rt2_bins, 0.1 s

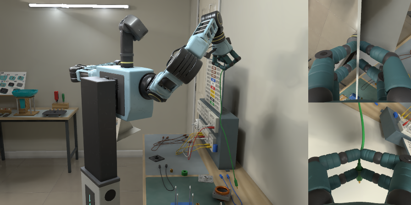R 326 -378 612, 48 -6 -87, 12 99 -1, 0, tips 19 -5 109, 19 7 109, -19 9 109, -19 -10 109. L 247 519 360, -25 0 -97, 97 0 -25, 0, tips 19 4 129, 19 -9 129, -19 -9 130, -19 3 129. Base. Camera -635 -1130 713, 59 78 -21, 80 -60 1

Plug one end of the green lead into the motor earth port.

0 128 128 128 128 128 128 255 128 128 128 128 128 128 128 128 128 128 128 128 128 128 128 128 128 128 255 128 128 128 128 128 128 128 128 128 128 128 128 128 128 128
